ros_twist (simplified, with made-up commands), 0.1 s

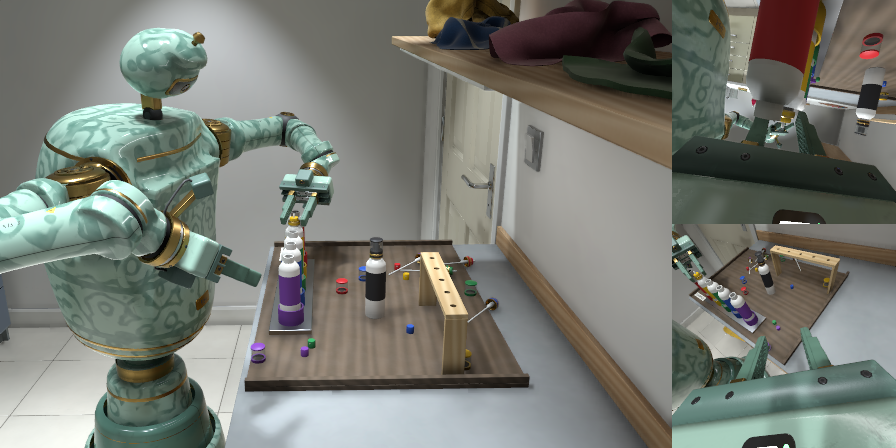R 387 -332 224, 42 70 -57, 86 -51 1, 46. L 324 116 155, -4 -90 -43, 100 -4 0, 35. Base. Camera 715 -1080 570, -23 92 -32, 97 24 0

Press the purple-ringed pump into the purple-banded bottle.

right_twist: {linear: {x: 0.000, y: 0.000, z: 0.000}, angular: {x: 0.00, y: 0.00, z: 0.00}}
right_gripper: {position: 0.046}
left_twist: {linear: {x: 0.000, y: 0.004, z: 0.002}, angular: {x: -0.03, y: -0.01, z: 0.01}}
left_gripper: {position: 0.035}
cmd_vel: {linear: {x: 0.000, y: 0.000}, angular: {z: 0.00}}
